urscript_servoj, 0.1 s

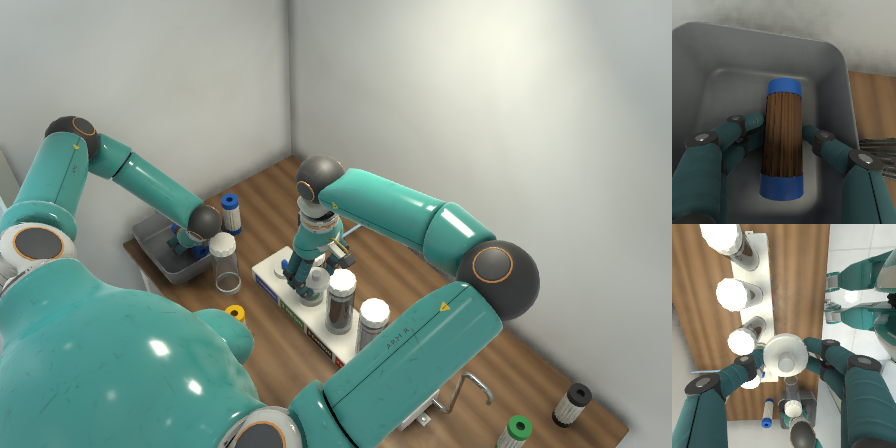R joints 119 50 -86 115 -67 79 98, 354 -40 316, 0 1 -100, -98 20 0, 39, tips 0 -28 144, 12 28 146, -12 28 146. L joints 77 65 -106 106 -133 78 66, 431 414 29, 21 56 -80, 97 -21 11, 40, tips 0 28 145, 12 -30 147, -12 -28 146. Torso joints 478. Base. Camera -143 -412 1128, 56 38 -73, 60 -80 4
servoj([2.0744, 0.8685, -1.4989, 2.0001, -1.1766, 1.3759, 1.7127]) # right
rq_move(177) # right
set_thumb([0.000, -0.028, 0.144]) # right
set_index([0.012, 0.028, 0.146]) # right
set_middle([-0.012, 0.028, 0.146]) # right
servoj([1.3515, 1.1399, -1.8436, 1.8518, -2.3227, 1.3600, 1.1485]) # left
rq_move(173) # left
set_thumb([0.000, 0.028, 0.145]) # left
set_index([0.012, -0.030, 0.147]) # left
set_middle([-0.012, -0.028, 0.146]) # left
set_torso([0.478])
set_base([0.000, 0.000, 0.0000])

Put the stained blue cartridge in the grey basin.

rq_move(207) # right
set_thumb([0.000, 0.014, 0.122]) # right
set_index([0.012, -0.008, 0.131]) # right
set_middle([-0.012, -0.009, 0.130]) # right
servoj([1.3670, 1.1566, -1.8368, 1.8760, -2.3112, 1.3748, 1.1427]) # left
rq_move(143) # left
set_thumb([0.000, 0.037, 0.145]) # left
set_index([0.012, -0.035, 0.147]) # left
set_middle([-0.012, -0.037, 0.146]) # left
set_base([0.000, 0.000, -0.0001])
